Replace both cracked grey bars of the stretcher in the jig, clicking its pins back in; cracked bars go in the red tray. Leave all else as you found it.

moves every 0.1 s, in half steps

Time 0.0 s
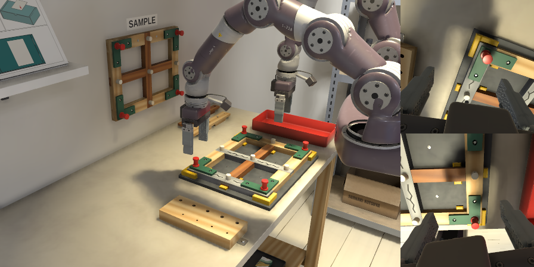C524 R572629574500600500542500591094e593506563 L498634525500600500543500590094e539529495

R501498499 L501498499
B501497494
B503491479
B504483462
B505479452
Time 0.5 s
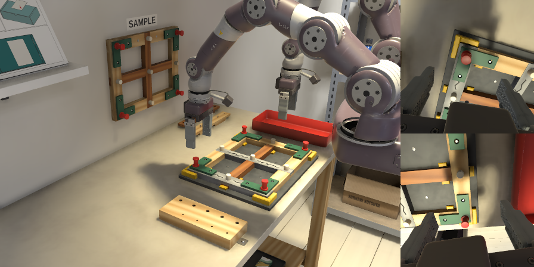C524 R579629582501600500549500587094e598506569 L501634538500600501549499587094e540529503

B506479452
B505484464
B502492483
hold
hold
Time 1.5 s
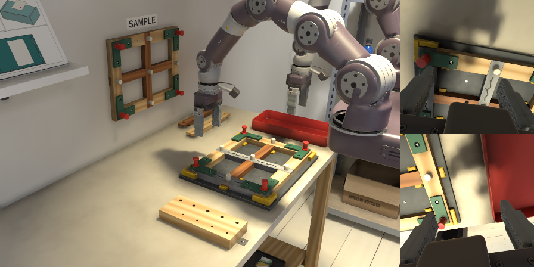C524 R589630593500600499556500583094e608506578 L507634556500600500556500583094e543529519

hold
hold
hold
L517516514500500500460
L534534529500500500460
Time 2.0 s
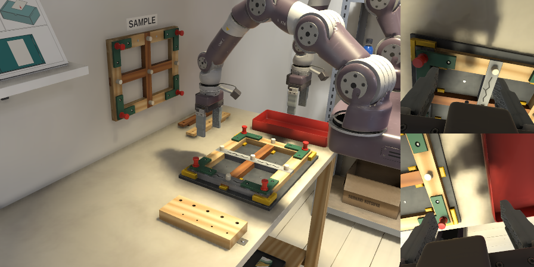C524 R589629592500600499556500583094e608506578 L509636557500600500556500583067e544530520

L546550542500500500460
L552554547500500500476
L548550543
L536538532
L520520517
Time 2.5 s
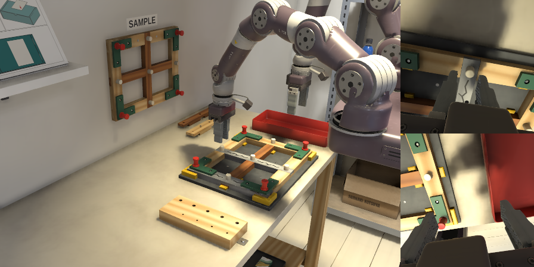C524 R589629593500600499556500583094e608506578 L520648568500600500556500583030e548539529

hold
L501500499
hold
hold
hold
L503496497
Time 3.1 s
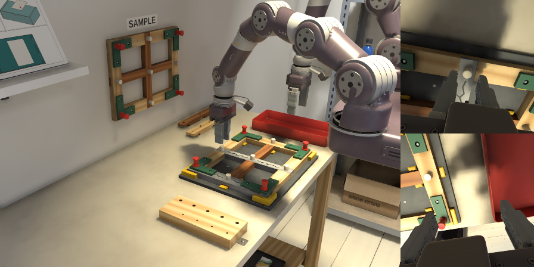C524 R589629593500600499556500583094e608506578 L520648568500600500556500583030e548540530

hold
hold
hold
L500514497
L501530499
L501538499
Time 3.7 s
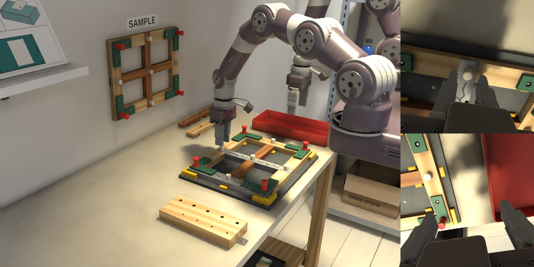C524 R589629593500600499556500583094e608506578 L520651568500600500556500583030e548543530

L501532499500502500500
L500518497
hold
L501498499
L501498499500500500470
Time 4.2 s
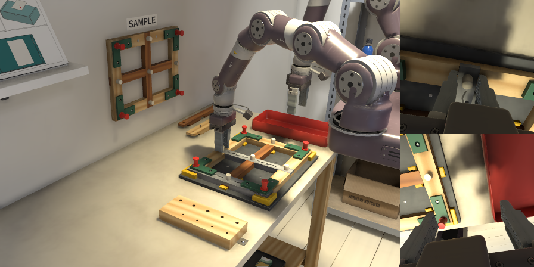C524 R589629593500600499556500583094e608506578 L520656568500600500557500582030e547546531

hold
hold
hold
hold
hold
L501476499
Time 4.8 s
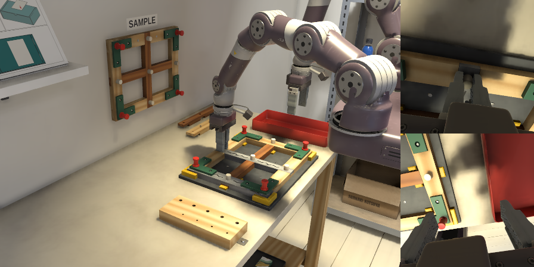C524 R589629593500600499556500583094e608506578 L520656568500600500557500582014e547547531

L501454499
L500442497
L497442491
L490444473
L481452449
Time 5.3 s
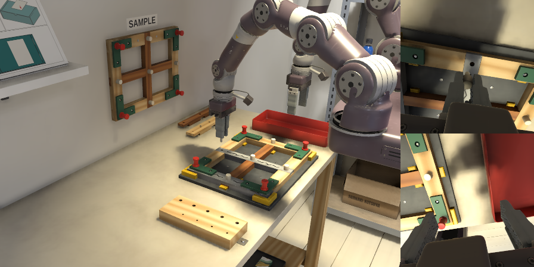C524 R589629593500600499556500583094e608506578 L519642564500600500557500582014e549535528

L468474422
L463498402
L459510392
L458512393
L459512392
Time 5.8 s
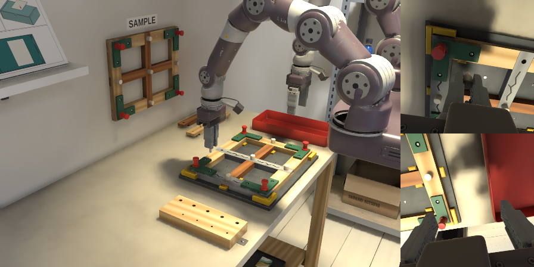C524 R589629593500600499556500583094e608506578 L508642539500600500557500582014e541528515

L459512392
L459512392
L458512393
L458512393500498500500
L459512392
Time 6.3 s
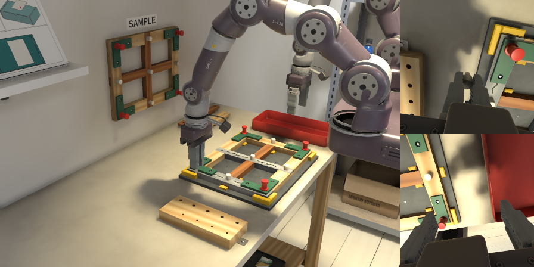C524 R589629592500600499556500583094e608506578 L497645512501600501556499583014e531528498

L460512393
L459512395
L464510409
L473508429
L486506460
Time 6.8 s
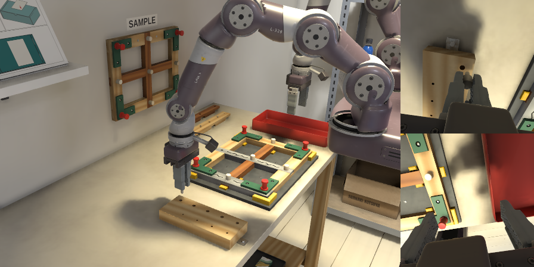C524 R588629592500600500556500583094e608506578 L488648489501600500556499583014e524531483

L496500484
L501498499
hold
hold
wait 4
L501506501
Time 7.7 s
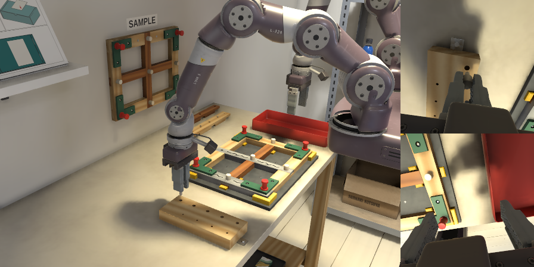C524 R588629592500600500556500583094e608506578 L488648488500600500556500583014e524532482

L501514501
L503524500
L501528499
L501530499
L503528500
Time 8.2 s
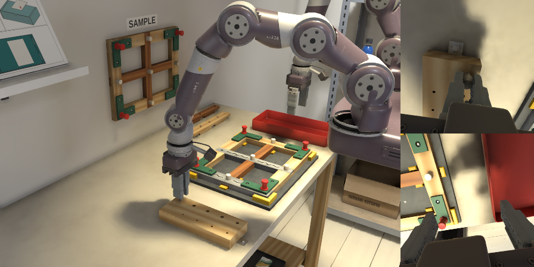C524 R588629592500600500556500583094e608506578 L488655489501600500556500583014e522537482

L503516500
hold
hold
L501498501501500501516
hold
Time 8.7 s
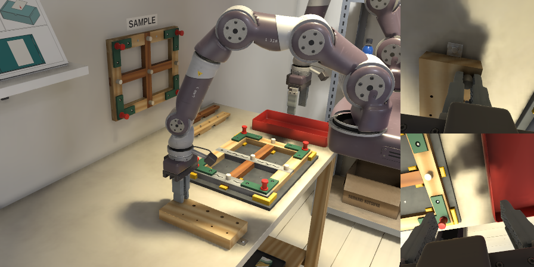C524 R588629592500600500556500583094e607506578 L488657489500600500556500583019e521539482

L503498500500500500500
L501498499
L500486500
L501464501
L513448510
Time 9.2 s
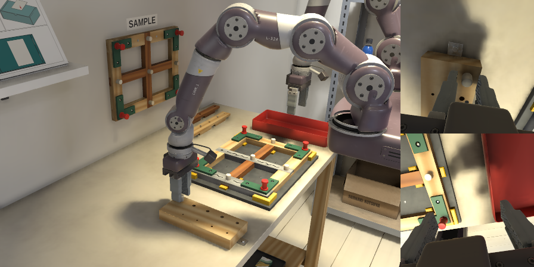C524 R588629592501600500556500583094e608506578 L487654489500600500556500583030e522536482

L527446524
L545456546
L564478566
L575496577
L578502583
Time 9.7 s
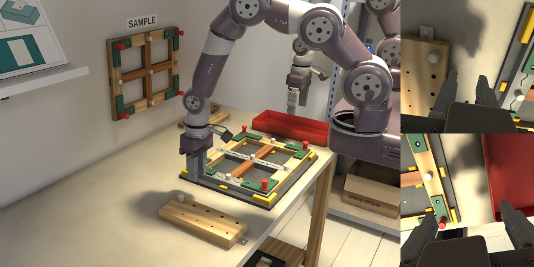C524 R589629592501600500556500583094e607506578 L500646502500600500556500583030e530526491

L578502583
L580504582
L582504582
L581504583
L580504584
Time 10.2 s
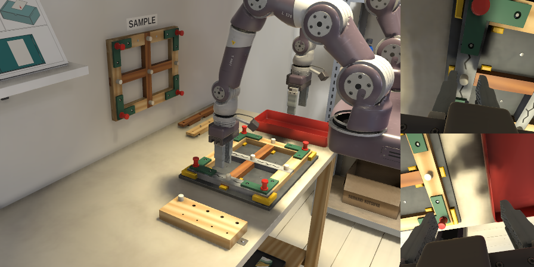C524 R589629592501600500556500583094e607506578 L520647524500600500556500583030e541525508

L580504584
L578504583
L578504580
L573504574
L561502563
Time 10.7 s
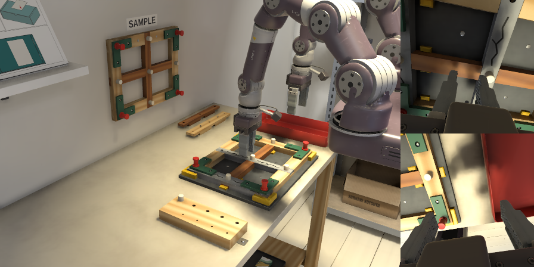C524 R589629593500600499556500583094e607506578 L540648545500600500556500583030e555526523

L542502543
L520502520
L504500504500500500500
hold
L501498499
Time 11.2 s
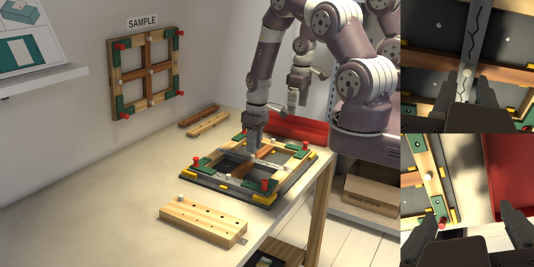C524 R589629593500600499556500583094e607506578 L545648551500600499556500583030e560527527

hold
L501508499
Re501500499 L497524500e489520514
L497536500503502500500
L499538499
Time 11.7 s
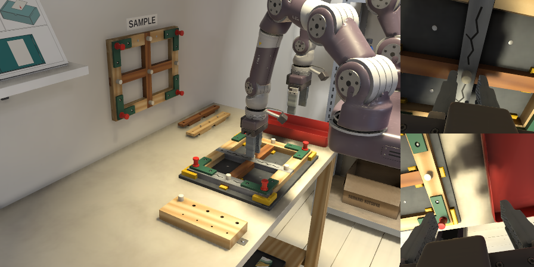C524 R589629593500600499556500583094e608506578 L545654551500600500557500582030e558531529

L503528497
L503512497500500500500
hold
hold
L499498499500500500470
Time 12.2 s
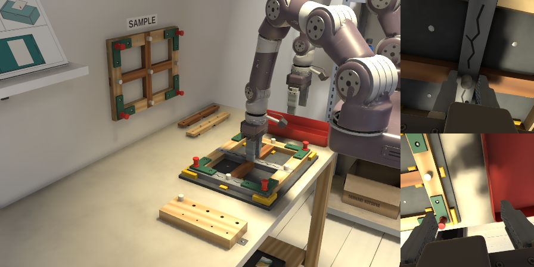C524 R589629593500600499556500583094e608506578 L545657551500600500557500582030e557534530

hold
L501498499
hold
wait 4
L500498497
L499498496
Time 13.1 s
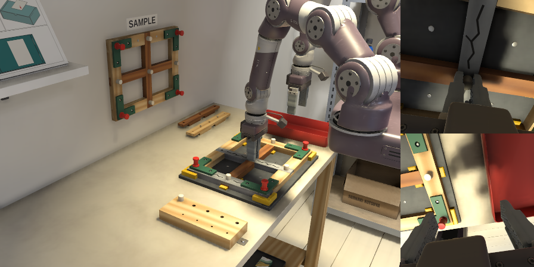C524 R589629593500600499556500583094e608506578 L545656551500600500557500582014e557534530

hold
hold
hold
L501478499
L501456499
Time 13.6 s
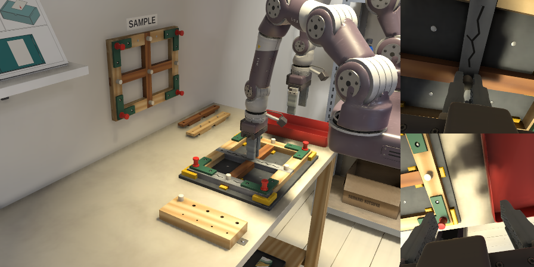C524 R589629593500600499556500583094e608506578 L545654551500600500557500582014e557533530

L500442497
L499442493
L489446474
L477454450
L463476427
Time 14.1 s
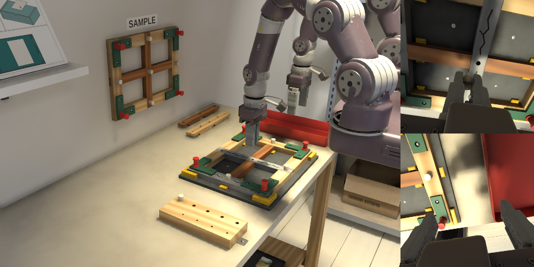C524 R589629593500600499556500583094e608506578 L541640545500600501557499582014e558520522

L455498407
L450510398
L450512398
L449512399
L449512399
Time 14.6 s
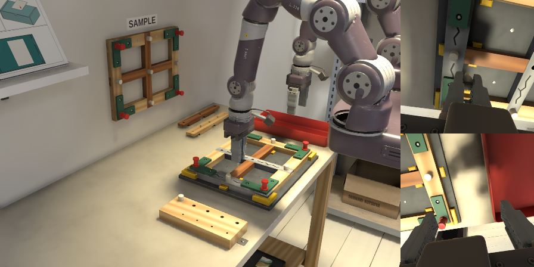C524 R589629593500600499556500583094e608506578 L528643519501600501557499582014e546519508

L450512398
L450512398
L450512398
L449514396
L450512398
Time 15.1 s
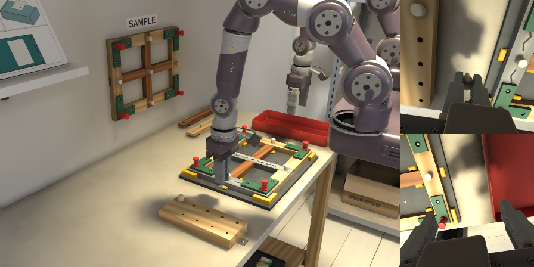C524 R589629592500600499556500583094e608506578 L515646493500600501557499582014e534522489

L450512400
L457510413
L467508432
L481504460
hold
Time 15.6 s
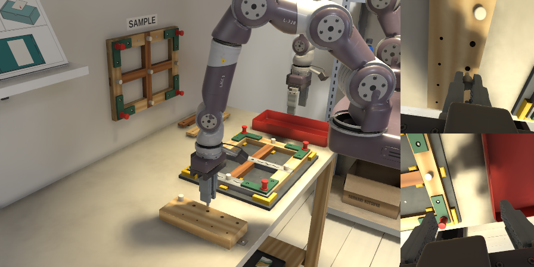C524 R588629592500600500556500583094e608506578 L506648475500600500557500582014e528525474

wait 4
L503498500
hold
hold
L501498501
hold
L503500500
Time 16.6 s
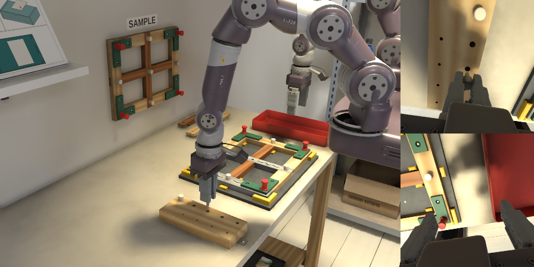C524 R588629592500600500556500583094e608506578 L506648476500600500557500582014e528525474

L503506500
L503514500
L501522501
L501528501
L503530500
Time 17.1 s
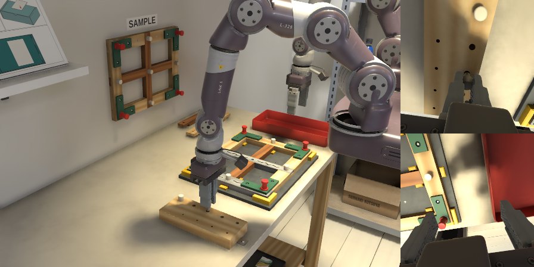C524 R588629592500600500556500583094e608506578 L506653476500600500557500582014e526529474

L503528500
L501516499
hold
hold
L503500500500498500516
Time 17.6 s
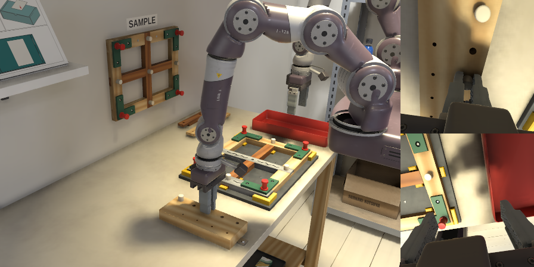C524 R589629592500600499556500583094e608506578 L506657476500600500557500582014e524533474

hold
hold
hold
L503494500
L503476500
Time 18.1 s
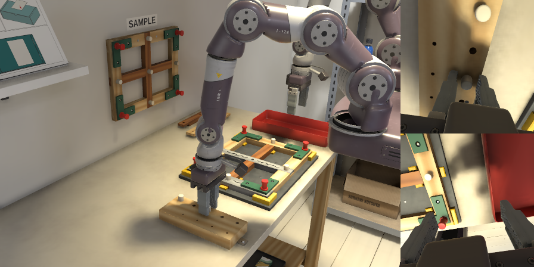C524 R588629592500600500556500583094e608506578 L506657476500600500556500583030e524533474

L503458500
L508446506
L518444516
L539458534
L560474553
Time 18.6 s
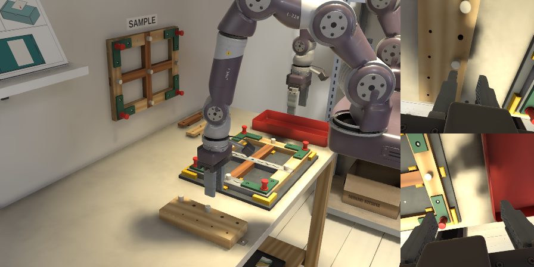C524 R589629592501600500556500583094e608506578 L512645481500600500556500583030e531522477

L574492565
L580500570
Re501500499 L583506573e522496571
L581506572e529500572
Re497500503 L583506570e553504569
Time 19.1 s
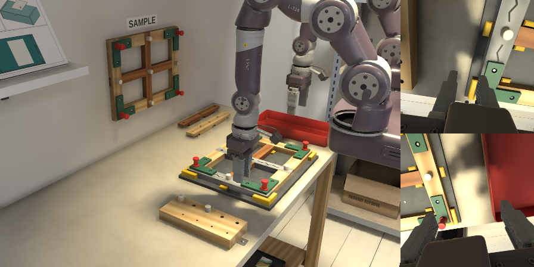C524 R589630592501600500556500583094e608506578 L532646499500600500556500583030e538519494

Re494498506 L580504570e571506562
Re494498506 L580502573e578506558
L578502575
L577502573
L578502575
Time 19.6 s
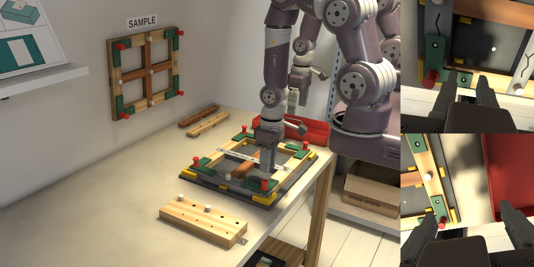C524 R589629593501600499556500583094e607506579 L553647518499600499556501583030e556521511

L578502575
L575502572
L564502563
L552502550
L529500530
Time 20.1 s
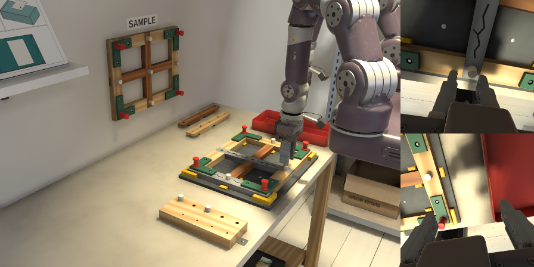C524 R589629593500600499556500583094e607506579 L570649533500600500556500583030e572522525

hold
hold
hold
L500498500
hold
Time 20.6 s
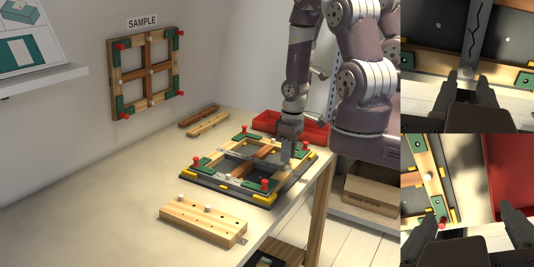C524 R589629593500600499556500583094e607506579 L570648534500600500556500583030e573522525

L500508500
L500524500499502501500
L500534500
L500536500
L500526500
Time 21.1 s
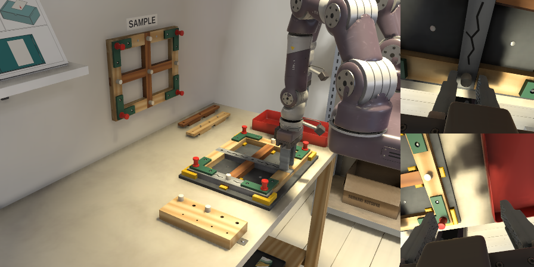C524 R589629593500600499556500583094e607506579 L570656535500600499557501582030e573529528

hold
hold
hold
L500498497500500500470
hold
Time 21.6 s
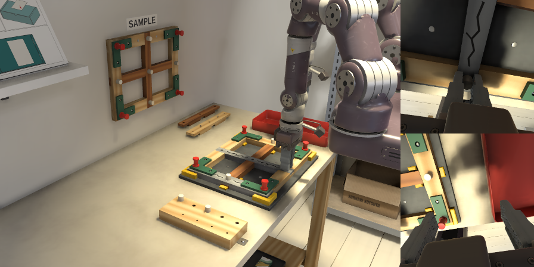C524 R589629593500600499556500583094e607506579 L570656535500600499557501582014e573530527

hold
L501500499
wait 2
L501480499
L501458499
L500446500
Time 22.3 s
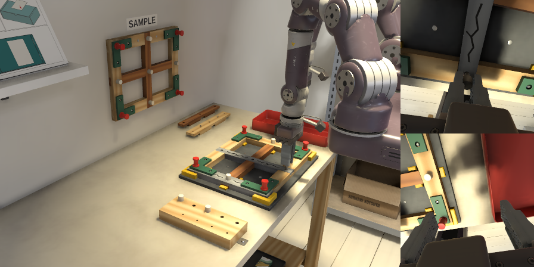C524 R589629593500600499556500583094e607506579 L570651535500600500557500582014e573526527

L497444494
L488444481500500500500
L475448466
L458468443
L443488424
